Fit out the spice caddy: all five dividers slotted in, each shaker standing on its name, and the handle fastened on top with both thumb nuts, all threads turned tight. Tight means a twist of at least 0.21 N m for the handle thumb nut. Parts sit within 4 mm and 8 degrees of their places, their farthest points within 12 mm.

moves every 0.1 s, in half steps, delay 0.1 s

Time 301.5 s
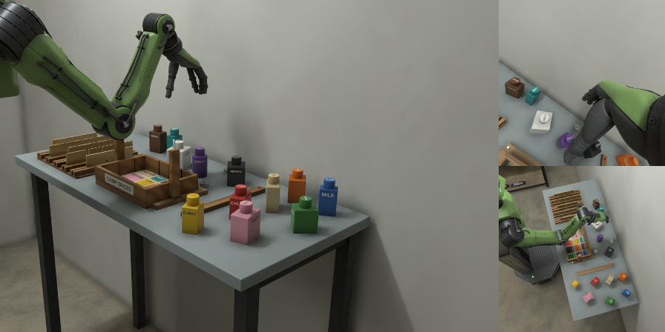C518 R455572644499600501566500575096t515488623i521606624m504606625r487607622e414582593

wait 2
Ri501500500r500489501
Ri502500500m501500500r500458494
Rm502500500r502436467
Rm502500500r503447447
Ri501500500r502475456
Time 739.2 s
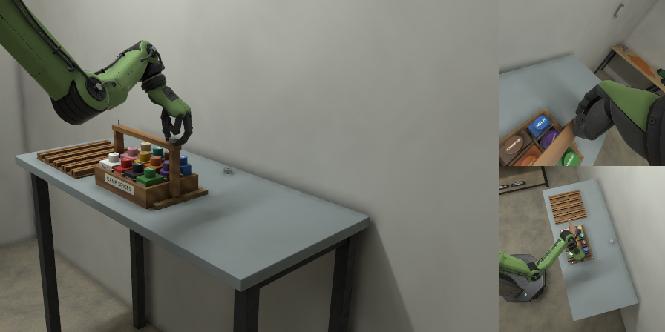C518 R456591585493599512590512457022t515526625i524562625m506564625r490540562e416553519

R499498502492424486500t500497500i500505500m500504500
R497498505484416484500m500504500
R495498509478414482500
R492500509473414482500i500502500m500502500r500500501
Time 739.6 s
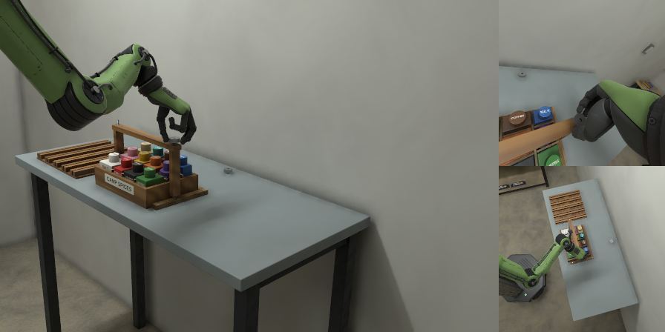C518 R456591585499600502600501508030t515523625i524567625m506568625r490541563e417553511

R493502508471416478500r500500502
R493502505468416475500i500502501r500500502
R493502505475432479500r500500502
R495502501488464488500m500501500
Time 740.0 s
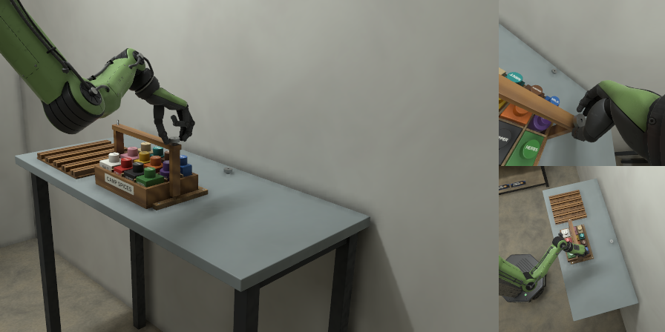C518 R456591586519597485578495563032t515523625i524570625m506569625r490541565e418553504

hold
R499500502500500500500
hold
hold
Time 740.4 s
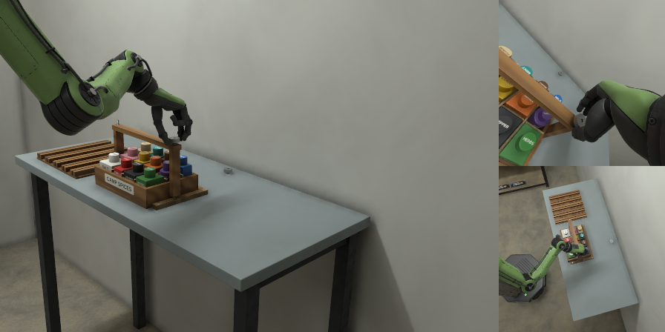C518 R455591586523596484571494570032t515523625i524570626m506570625r490541566e417553503

hold
Rt500505500i500495500m500496501
Rt500506500i500494500m500490501
R498500499t500506500i500494500m500495500
Rt500501499i500494499m500494499
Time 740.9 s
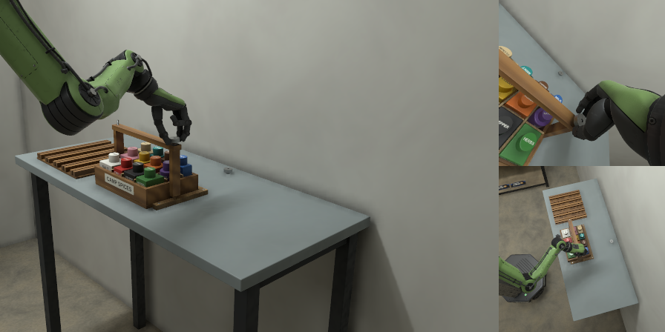C518 R455591586523596484571495570025t515526625i524565626m506565626r490541566e417554503

Rt501506498i500497499m500498498
Rt501511497i499496498m500495497r500500498
Rt501513497r500500497
R500498500500502500500i499496499m500495498
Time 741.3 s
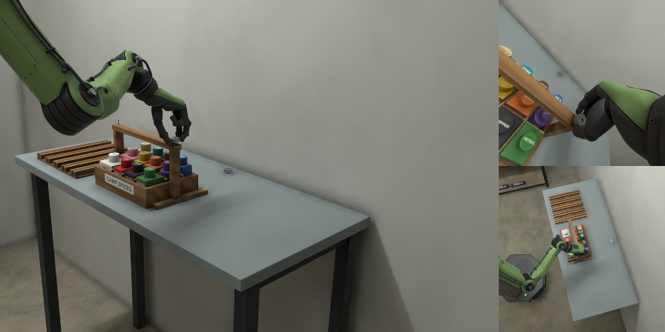C518 R455591586523596484571495570021t515527624i524563625m506564625r490541565e417554503

R500498500502504501500r500500497
R500498500502504501500t501511498r500500497
R502498501503508502500
R504496498514536513500r500500497
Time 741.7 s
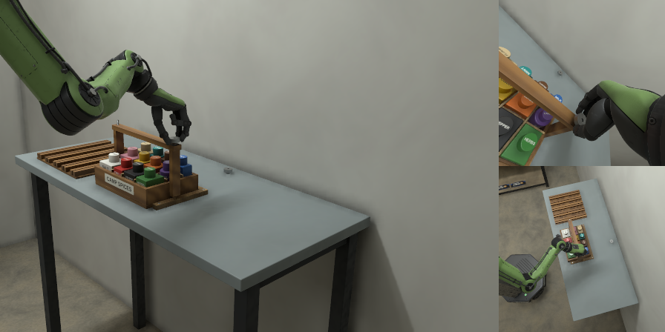C518 R455591586522596484573495568021t515528624i524563625m506564625r490541561e417554503

R506498497525566521500
R507498495530582524500r500501497
R506498494529584522500
R504498493527584518500t502512496i499495498r500501498
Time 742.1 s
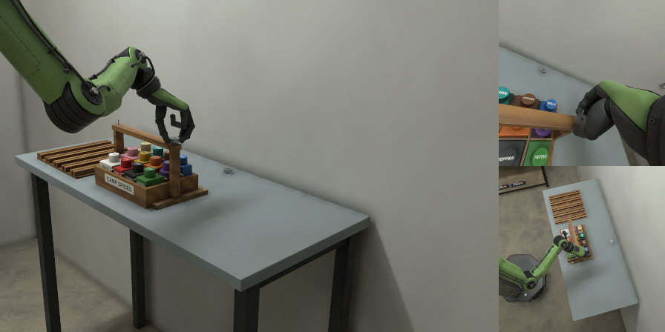C518 R455591585503600496596498528021t514528625i524563625m506564625r490541558e417553507

R504498493522586518500t502511497r500501498
R503498495514586515500m500496499
R502498497507580516500t502508498i499496499m500497499
R499498497502548508500t500503499i500499500m500499500r500500501
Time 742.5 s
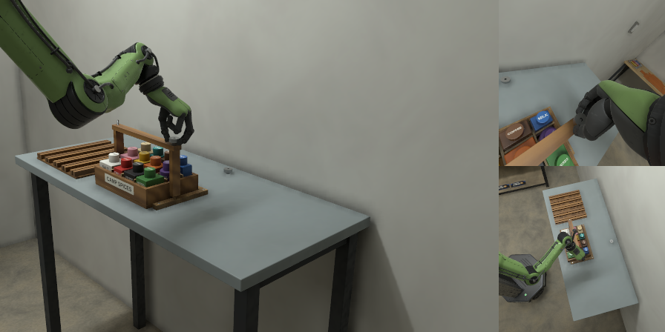C518 R456591585494599511595509469021t514528624i524563625m506563624r490542556e417553515

R498498499500508500500t500499500i500501500m500501500
R500498500499464495500t500498500i500502500m500502500
R499498502495434488500t500497500i500504500m500504500
R496500502488418484500t500497500i500505500m500505500
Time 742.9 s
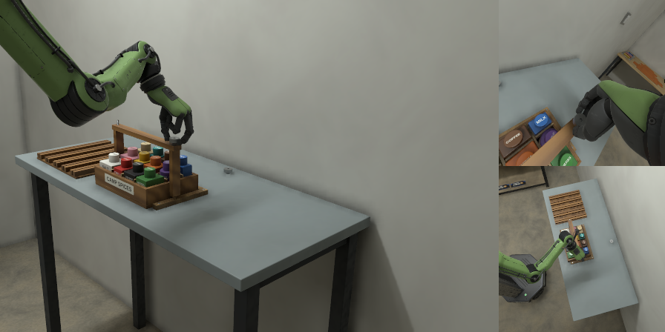C518 R456591585494599510595509471025t514525625i524565625m506565625r490542557e416553517

R495500504481414484500t500497500m500503500
R495500509475414483500t500499500m500502500r500499503
R494502510472416481500t501506500i500496500m500497501r500498509
R492502507469416477500i500496500
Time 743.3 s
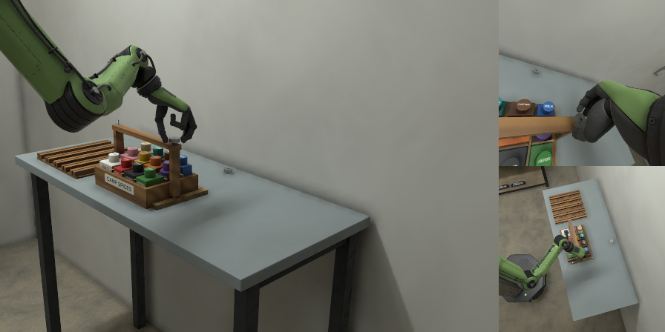C518 R456591585504600494595498531031t514523625i524569625m506569625r490542558e418553508

R491502504472422477500t501506500m500496501
R495502501484452484500t500501500i500496500m500495500r500500502
R500500500498490496500i500496501m500495500
R504500500512534512500i500496500m500499499
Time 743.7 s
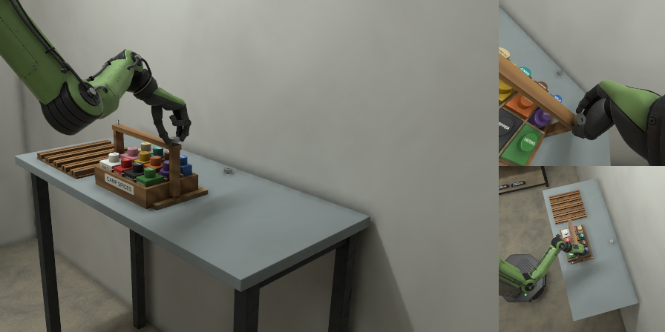C518 R455591586522596485573494568023t516527625i524564625m506564626r490540566e417553503

R506500497525566521500t500508498i500499499m500497498
R506500494530582524500t501515496i499498498m500495497r500500497
R505500491529586522500t502519494i499496498m500492497
R504498493527586518500t502517495r500500497
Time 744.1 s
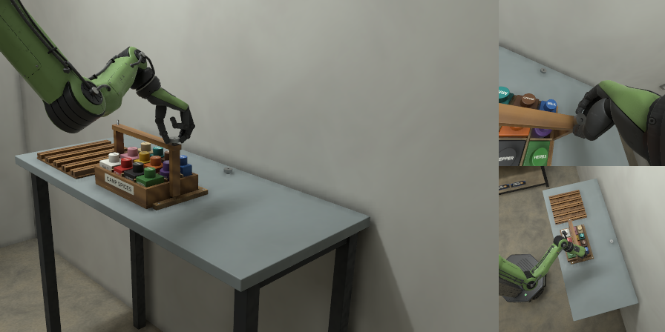C518 R455591585503600495596498529020t515528624i524563625m507564625r490540564e418553506

R504500493522586518500r500500497
R503500495514586515500r500500497
R502500497507578516500t500512497i499496499m499494499r500500498
R501498498502548508500t500504499i500499500m500498500r500500501
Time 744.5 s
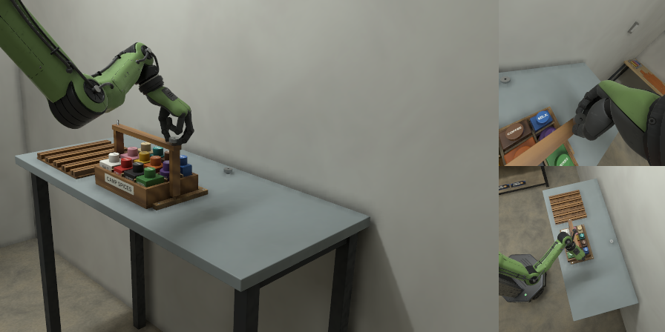C518 R456591585494599510595509469020t516528624i524562625m507563624r490540561e417553515

R498498499501510503500t500500499i500501500m500501500r500500502
R498498499499466495500t500499500i500503500m500503500
R497500501495432488500t500498500i500504500m500504500
R498500503488416484500t499497500i500505500m500504500
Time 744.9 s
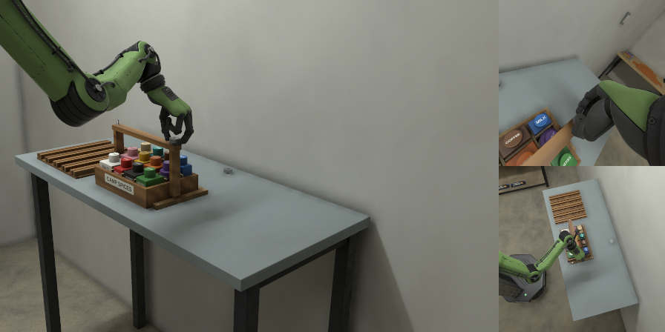C518 R456591585494599510595509471024t517526625i524564625m507565625r490540562e416553517

R496500507482414483500i500503500
R495500509476414481500
R492502509470414480500t499506500i500497501m500496501r500500504
R492500507469416477500t499506500
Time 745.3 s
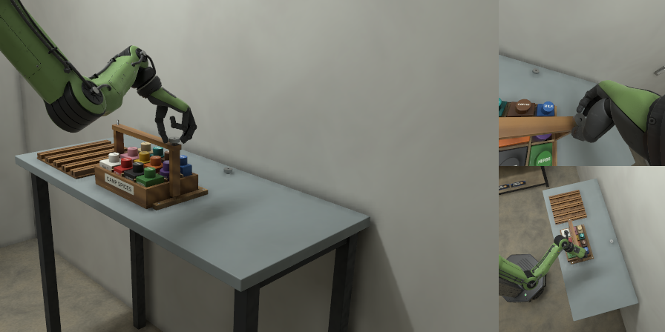C518 R456591585504600495595498530030t516523624i524568625m507568625r490540562e418553508

R492500507472422477500i500496500m500495500
R495502501484452484500t499501500i500497500
R500502500498490496500t499506498i500498499r500500499
R505500499512534512500t500512497i499496499m499495498r500500497
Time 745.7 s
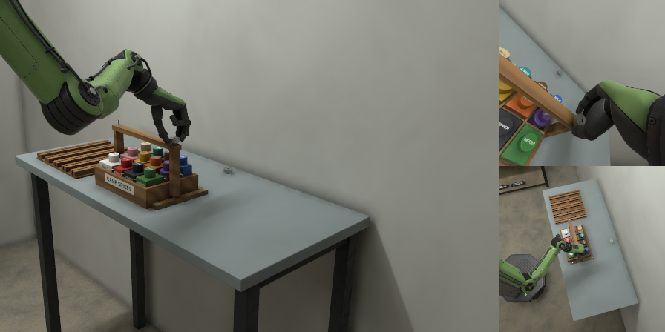C518 R455591585522596485573494568023t516526625i524564626m507564626r490540566e418553503

R505500499525566521500t500513497
R506498497530582524500t501513497i499496499r500500497
R506498494531586523500t502514496i499495498m500495498r500500497
R506500494527586518500t503515496i499494498m500494498
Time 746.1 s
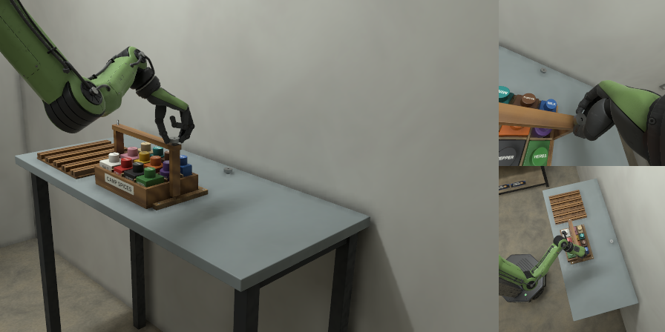C518 R455591585504600495596498529021t514528624i523563625m506563625r490540563e418553506

R504500493522586518500t503516496r500500497
R503500495514586515500r500500497
R502500497507580516500t502512497i499496499m500496499r500500498
R501500498502548508500t500504499i500499500m500499500r500500501
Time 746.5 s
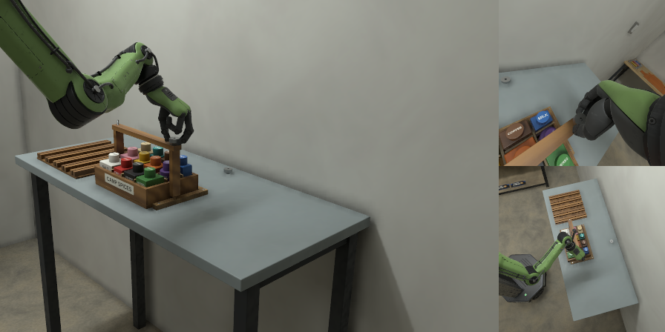C518 R456591585494599511595509469020t516528625i523563625m506563625r490540559e417553514

R501500498499510502500t499499500i500501500m500501500r500500502
R500500500499464495500t500498500i500502500m500502500
R499498502495434488500t500497500i500504500m500504500
R496498502488416484500t499497499i500504500m500504500
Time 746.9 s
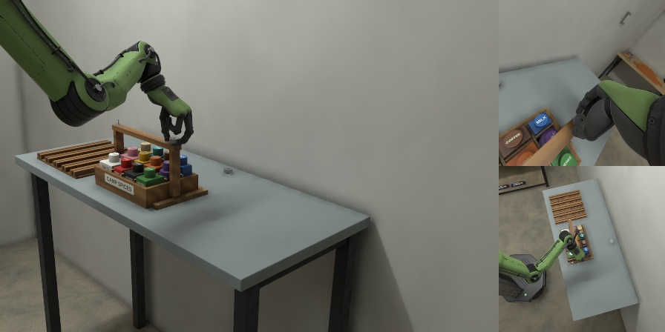C518 R456591585494599510595509471025t516525625i523564625m506564625r490540561e416553517

R495500504482414483500
R495500509476414481500i500502500m500503500r500500502
R492502509472414481500t500500501i500502500r500500504
R492502507469414477500t500501500i500502500r500500504
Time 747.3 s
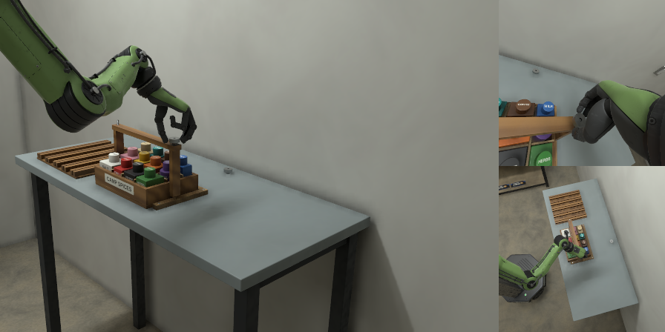C518 R456591585504600495595498530031t515522624i523568625m506569625r490540562e418553508

R491502504470422476500r500500503
R495500501482450483500
R496500502492480493500r500500501
hold
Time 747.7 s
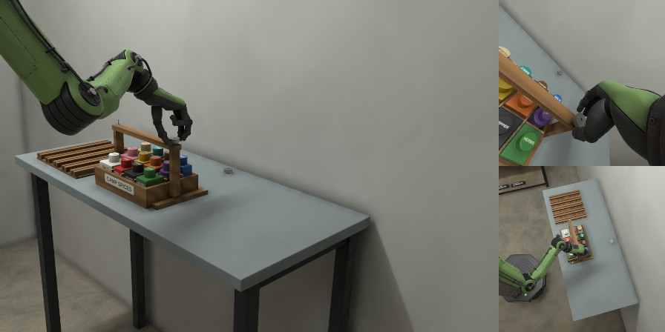C518 R455591585523596484572494569031t515524624i523569625m506570625r490540565e418553503

hold
hold
hold
Rt500508500i500493500m500493500
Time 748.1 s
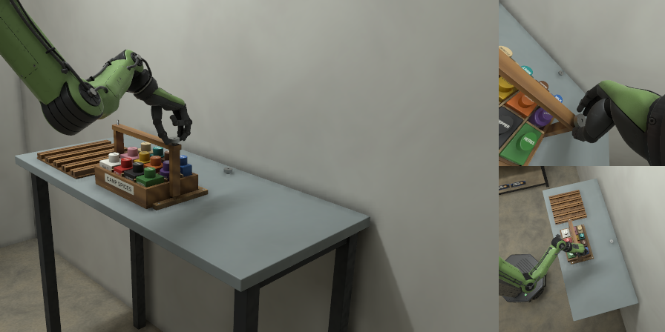C518 R455591586523596484572495570031t515524624i523569625m506570625r490540566e417554503

R500500500t500502500i500501500m501500500
R500502500t501507499i500498500m500497500r500500499
Rt500498500i500496500m500496500r500500501
Ri500497500m500496500
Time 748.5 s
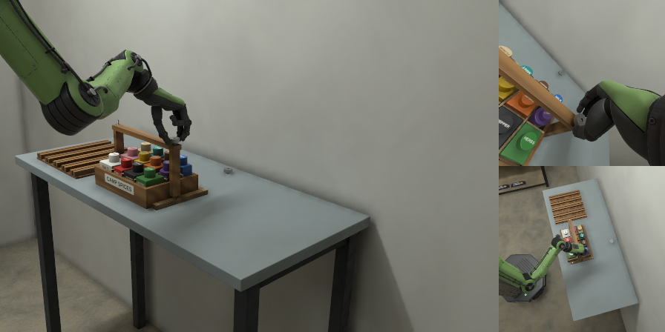C518 R455591586523596484572495570025t515527624i523568625m506567625r490540565e417554503

Ri500496500m500496500r500500501
Rt500501500i500501500m500499500
Rt501507499i500498500m500497499r500500498
Rt501508499r500500497
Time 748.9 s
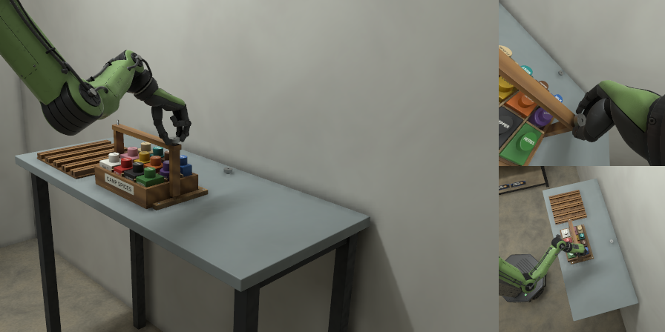C518 R455591586523596484572495570024t515525624i524564625m506564625r490540566e417554503

hold
Rt500507498i499496499m500495498r500500497
R500500500502502501500t500509498i499495499m500494498r500500497
R502500501502504501500t501510498
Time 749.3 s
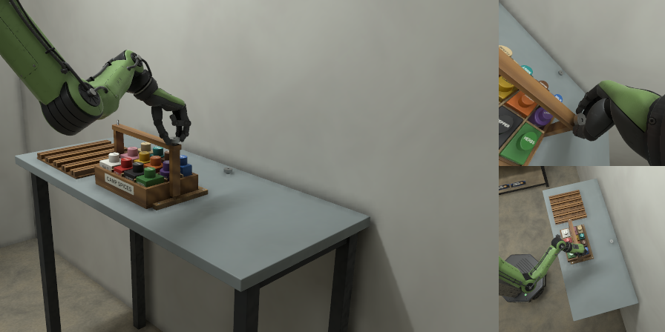C518 R455591586523596484572495570022t515527624i524564625m506564625r490540563e417554503

R500498500502504501500r500500497
R503498499508520507500
R506498497519552516500r500501497
R507498495528576523500
